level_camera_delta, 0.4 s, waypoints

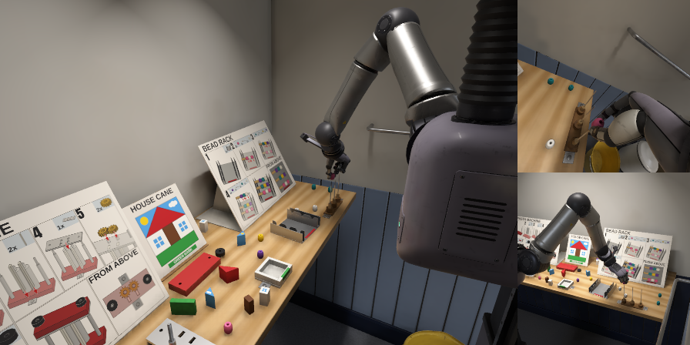R 234 378 932, -15 97 21, 82 0 57, 4, tips 13 28 104, 13 52 105, 5 38 52, -9 36 47. Base. Camera 522, -1 36 93, 100 2 0

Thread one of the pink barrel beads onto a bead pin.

R500535500504500497496t500511497i502488496m500500500r500500500 B500500500
